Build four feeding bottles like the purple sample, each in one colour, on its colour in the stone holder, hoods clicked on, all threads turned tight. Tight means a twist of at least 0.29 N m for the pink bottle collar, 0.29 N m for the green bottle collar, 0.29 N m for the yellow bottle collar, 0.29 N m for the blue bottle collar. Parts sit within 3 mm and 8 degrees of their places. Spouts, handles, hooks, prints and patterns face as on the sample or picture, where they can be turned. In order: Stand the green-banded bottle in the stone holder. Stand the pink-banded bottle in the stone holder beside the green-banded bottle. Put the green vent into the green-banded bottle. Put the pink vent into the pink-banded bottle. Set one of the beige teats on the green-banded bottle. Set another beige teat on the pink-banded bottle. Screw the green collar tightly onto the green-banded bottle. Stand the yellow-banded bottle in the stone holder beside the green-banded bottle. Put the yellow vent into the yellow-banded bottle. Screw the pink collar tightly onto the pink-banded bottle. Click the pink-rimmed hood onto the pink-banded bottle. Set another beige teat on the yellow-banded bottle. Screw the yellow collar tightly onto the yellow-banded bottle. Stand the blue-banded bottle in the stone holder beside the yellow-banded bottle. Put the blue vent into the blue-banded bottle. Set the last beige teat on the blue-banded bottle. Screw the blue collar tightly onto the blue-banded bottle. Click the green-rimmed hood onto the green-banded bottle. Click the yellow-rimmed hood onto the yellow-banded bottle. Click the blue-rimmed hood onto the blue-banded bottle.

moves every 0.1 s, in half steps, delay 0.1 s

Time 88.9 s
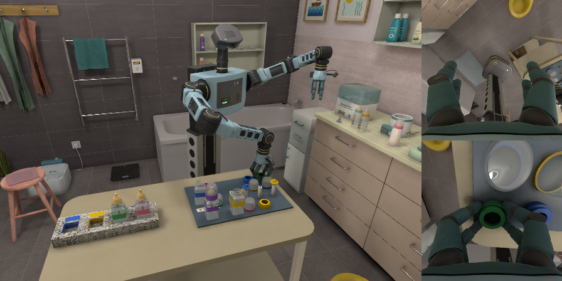C526 R564688535500600500408500461033t519476631i519525631m481525631r481477631e497605512 L647602606500600500469500405112t519566631i519434631m481434631r481566631e626573675

R495474498r500513496
R490456496
R479436491500498500500
R462420481500496500500
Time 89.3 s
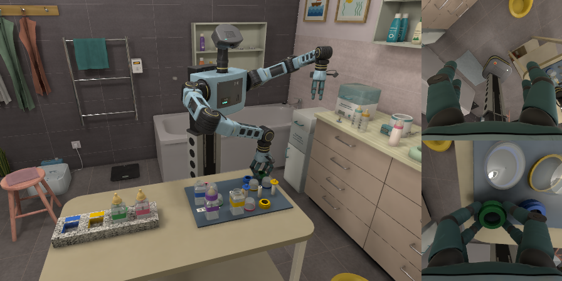C526 R564684535500600500408500461033t519476631i519525631m481525631r481477631e496604511 L647602606500600500469500405112t519566631i519434631m481434631r481566631e626573675

R436412466500494500500
R403414450500490500500
R377424435500486500500
R359440427501484502500
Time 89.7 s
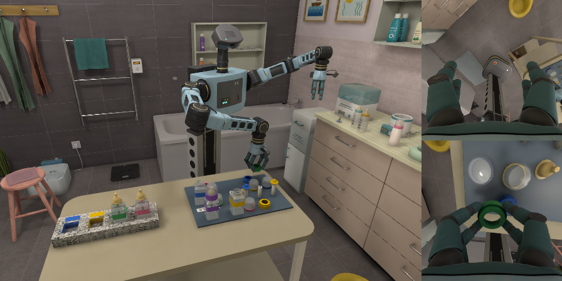C526 R554671529500600500409500458033t519476631i519525631m481525631r481477631e485597507 L647602606500600500469500405112t519566631i519434631m481434631r481566631e626573675

R350456422501482502500
R346466422501482502500
R345470420501482502500
R343472421501482502500
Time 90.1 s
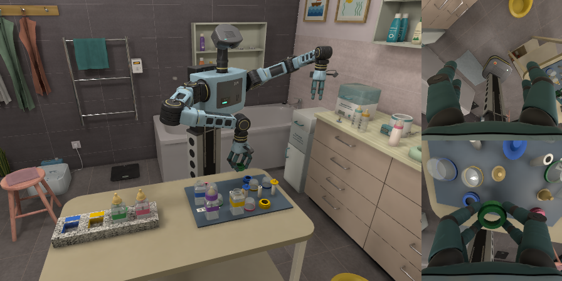C526 R531663517501600500414501449033t519476631i519525631m481525631r481477631e459593508 L647601606500600500469500405112t519566631i519434631m481434631r481566631e626573675

R343472421501482502500
R343472421499482503500
R345472420499482503500
R344472418499482503500
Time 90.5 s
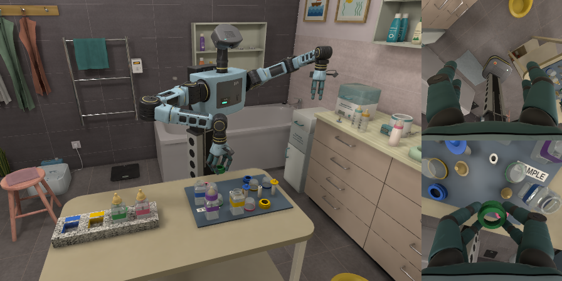C526 R507659505501600500419501441033t519476631i519525631m481525631r481477631e435592519 L647601605500600500469500405112t519566631i519434631m481434631r481566631e626573675

R342472419501482502500e419508586
R342472419499482503500e434512580
R343472421499482503500e448516572
R343472421499482503500
